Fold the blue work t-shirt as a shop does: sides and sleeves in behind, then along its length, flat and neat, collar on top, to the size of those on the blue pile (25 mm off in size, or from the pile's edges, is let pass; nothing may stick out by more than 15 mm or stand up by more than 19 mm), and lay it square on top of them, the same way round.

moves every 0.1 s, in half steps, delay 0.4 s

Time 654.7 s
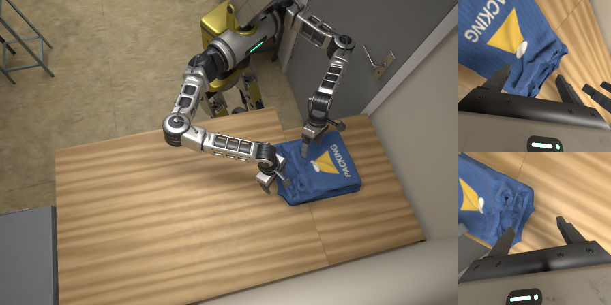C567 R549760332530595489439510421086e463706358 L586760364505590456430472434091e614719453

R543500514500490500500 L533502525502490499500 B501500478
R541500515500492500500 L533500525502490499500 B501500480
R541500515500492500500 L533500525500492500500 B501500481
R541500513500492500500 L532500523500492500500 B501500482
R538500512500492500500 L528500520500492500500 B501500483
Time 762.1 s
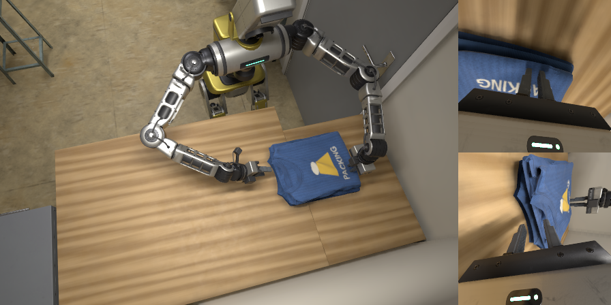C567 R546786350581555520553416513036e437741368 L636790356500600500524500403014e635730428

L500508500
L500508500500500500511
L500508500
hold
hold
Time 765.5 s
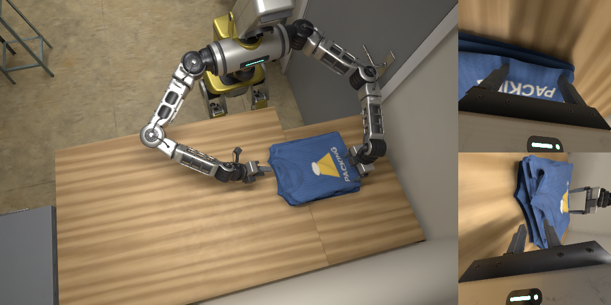C567 R546786351581554520553416513036e437741368 L636791356500600499524499403099e636730429

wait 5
R507506497499500498497
R511510495500500496500
R513512494502500495496
R515514494502500495491
R517514495500500496500
R519516494500502496496
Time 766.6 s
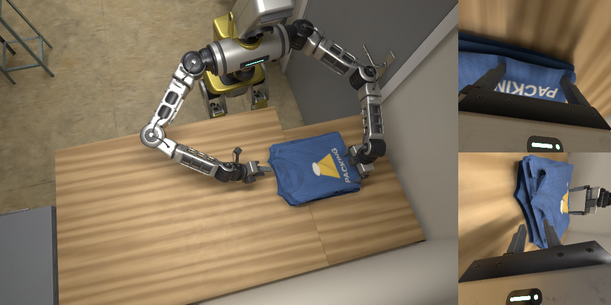C567 R547787350582554520552416513033e438742368 L636791356500600499524499403109e636730429

R519514494502502495500
R520512496502500495500
R521508498
R520506500501500497500
R518504501
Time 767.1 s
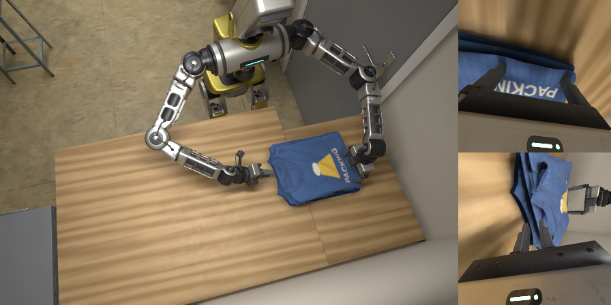C567 R551790349585549520548413512020e441747368 L636791356500600499524499403109e636730429

R523504503
R526504504e518494490
R525504507e518498492 L498510501
R525504507
R525504507 L496510502
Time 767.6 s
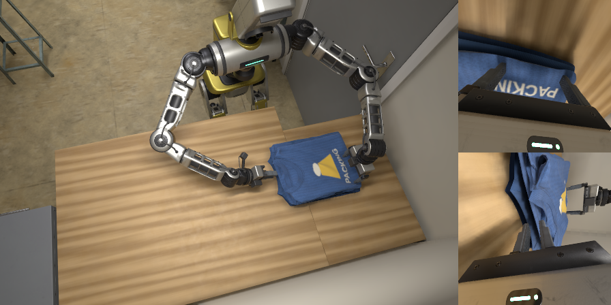C567 R554791349586547521546412511020e444749367 L636792356500600499524499403110e635730428

R522504506
R519504505 L496510502
R519504505 L496510502
R519506505
L496510502
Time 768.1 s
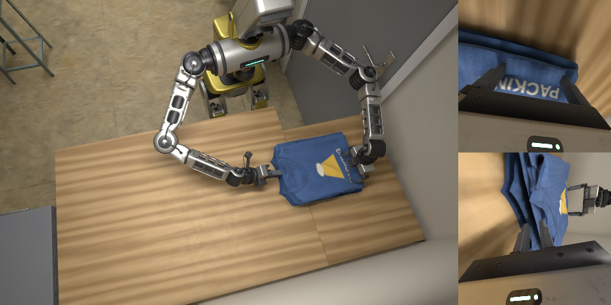C567 R559791350586547521546412511019e448749366 L636792356501600499525499403110e635730428

hold
L496510502
hold
L495512502
hold
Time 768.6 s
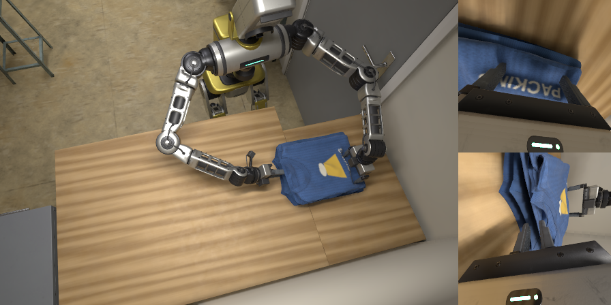C567 R562791350586547521546412511019e450749365 L637792356501600499525499403110e635731428

L495510502
hold
hold
R505504502 L494512501
hold
hold
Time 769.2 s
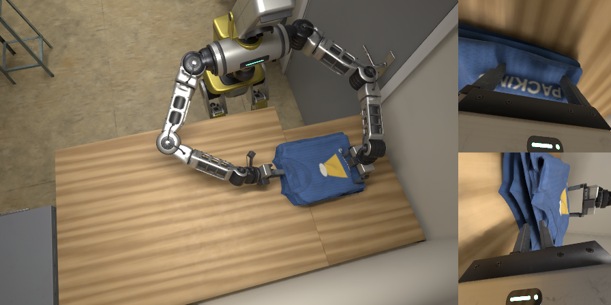C567 R562791350586547521546412511019e450749365 L636792356501600499525498403110e635731429

hold
hold
L495512502
hold
hold
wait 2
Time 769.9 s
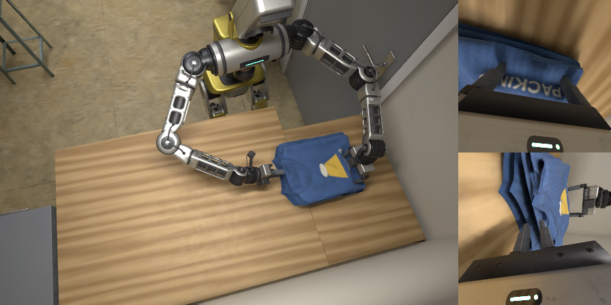C567 R562791350586547521546412511019e450749365 L636792356501600499525498403110e635731428

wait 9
L496510502
hold
L495512502
hold
hold
hold
hold
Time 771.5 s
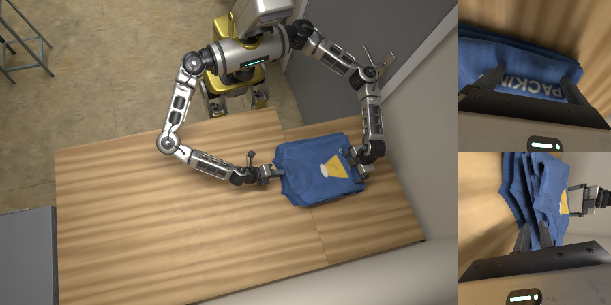C567 R562791350586547521546412511020e450749365 L636792356501600499525498403110e635731428

hold
hold
hold
hold
hold
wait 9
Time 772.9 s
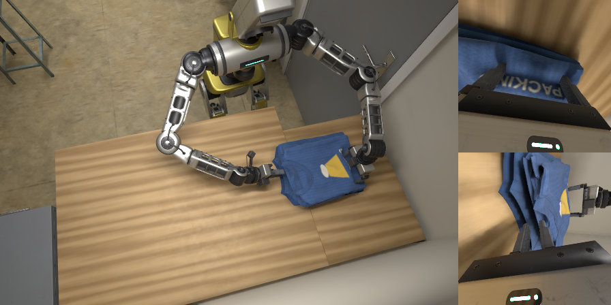C567 R562791350586547521546412511020e450749365 L637792356501600499525498403110e635731429

hold
hold
hold
hold
hold
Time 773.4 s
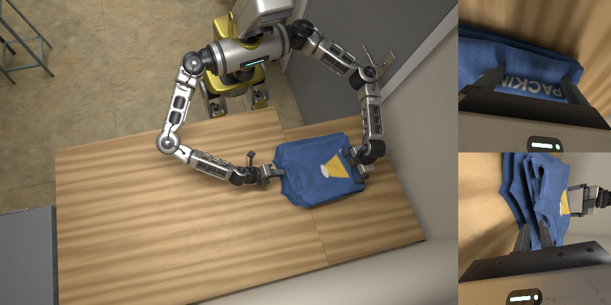C567 R562791350586547521546412511019e450749365 L636792356501600499525498403110e635731428

hold
hold
hold
hold
hold
hold
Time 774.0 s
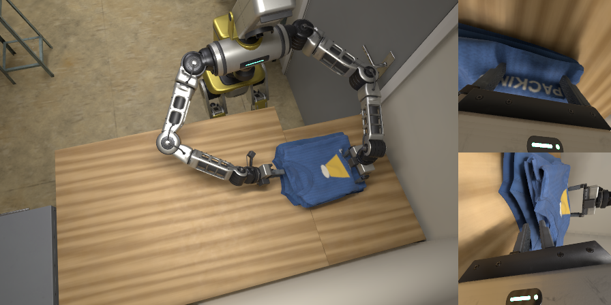C567 R562791350586547521546412511020e450749365 L637792356501600499525498403110e635731428

hold
hold
hold
hold
hold
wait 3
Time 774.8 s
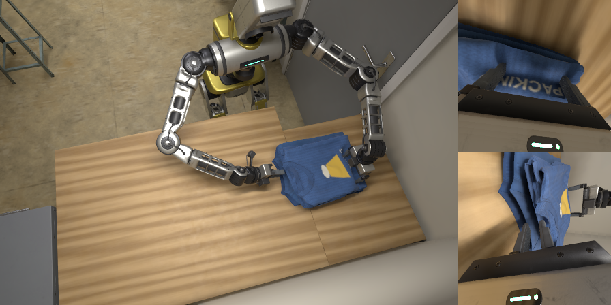C567 R562791350586547521546412511020e450749365 L637792356501600499525498403110e635731428

hold
hold
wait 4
L495510502
hold
hold
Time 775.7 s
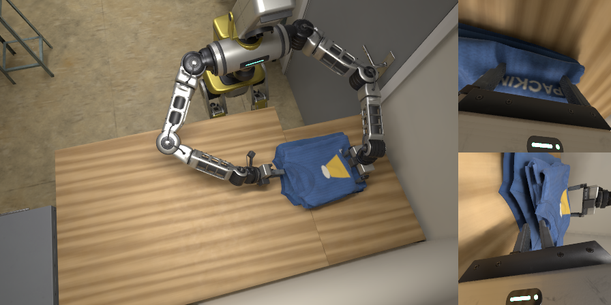C567 R562791350586547521546412511020e450749365 L637792356501600499525498403110e635731428

hold
hold
L494512501
hold
L495512502
L495512502
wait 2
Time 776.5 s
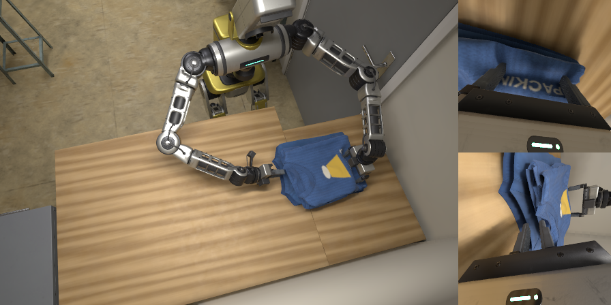C567 R562791350586547521546412511020e450749365 L637792356501600499525498403110e635731428

hold
hold
hold
hold
hold
hold
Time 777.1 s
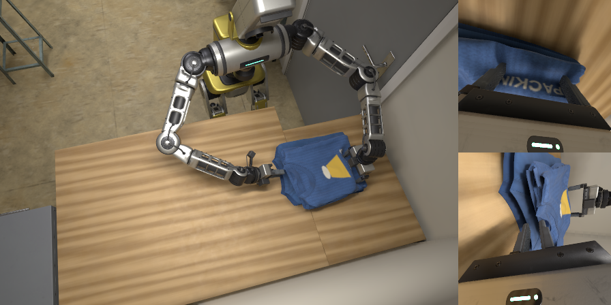C567 R562791350586547521546412511019e450749365 L637792356501600499525499403110e635731428

hold
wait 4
R503504501
R498504501
R494502501
R492502501 L495512502
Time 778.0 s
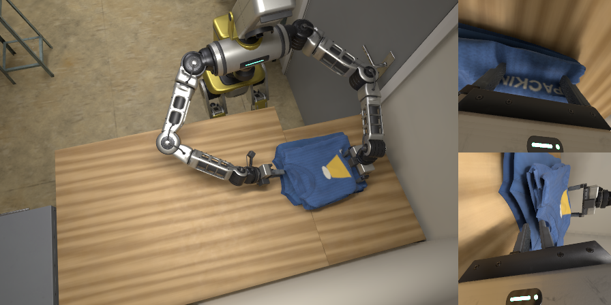C567 R562791350586547521546412511019e450749365 L637792356501600499525498403110e635731428

R489502500500500500500 L495512502
R489500500 L495512502503502503500
R488496499
R488494499500500500503 L495512502
R489488496499502503500
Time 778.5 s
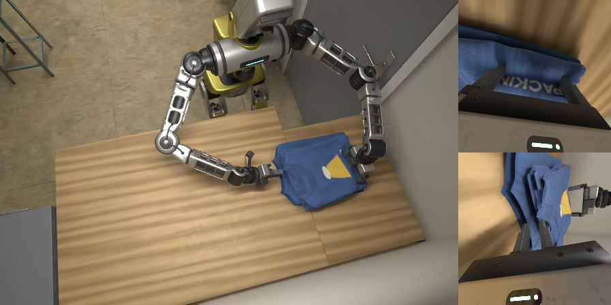C567 R560791350586547521545412511019e449749366 L637792356501600499525498403110e635730429

R492482497499502507506
R493476499498500510500 L495512502
R495470498497500512506
R496468500497500514500
R497468499497500514505 L496512502
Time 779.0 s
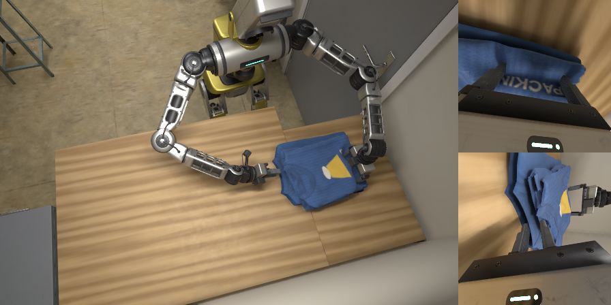C567 R557789350585548520547412511029e445747366 L636791356501600498525498403110e635730429

R497472499497498512500
R498476501498498510500e505468491 L495512502
Re504476494
R502496499501500502500
hold
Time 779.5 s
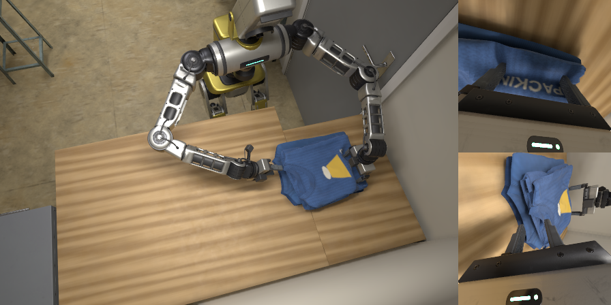C567 R556781350579558518557419514040e445737363 L637791356501600499525498403110e635730429

hold
hold
hold
R499502498
hold
R501502497
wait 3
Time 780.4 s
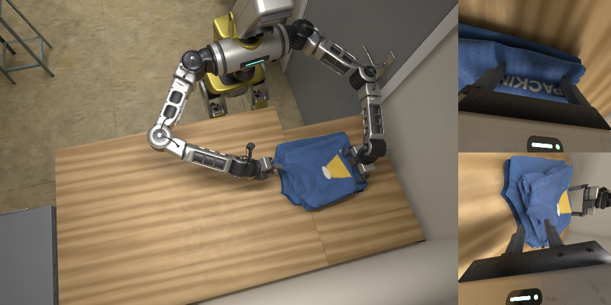C567 R555778350577561518559421515040e446732362 L636791356501600499525498403110e636730429

R507494501497500508507
R516484502496500515517
R523476503496500521500
R524476505496500526512
R528472505493500529500 L496510502
R531468506491500530513
R531466506492500532500
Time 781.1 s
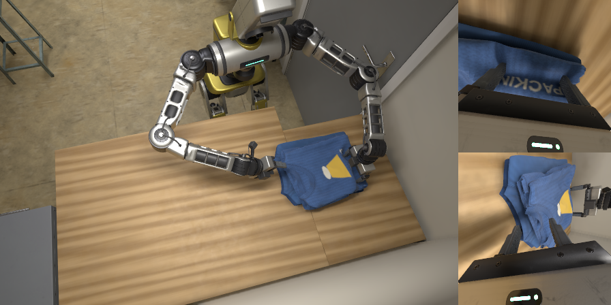C567 R557776351574566517564424516057e448729360 L637791356501600499525498403110e635730429

R531464506492500532512
R534466507494500531500
R533468505494500531510
R530470504493500529500
R527472506493500525506
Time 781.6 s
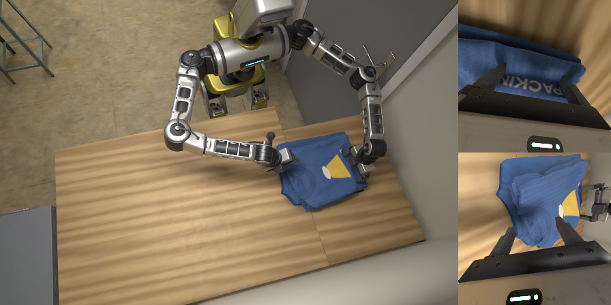C567 R565768352553584513581445520082e465714357 L637791356501600499525499403110e635730429

R522476506494500522500
R517482504496500517500
R512490501498500510500
hold
hold
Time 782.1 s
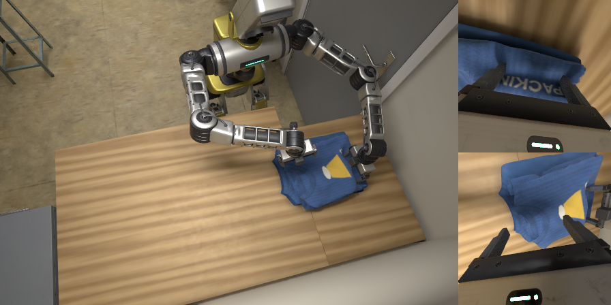C567 R573759354528596507593471523110e486703360 L637791356501600499525499403110e635730429

hold
hold
R497504508
R493506518499500503500
R492506527
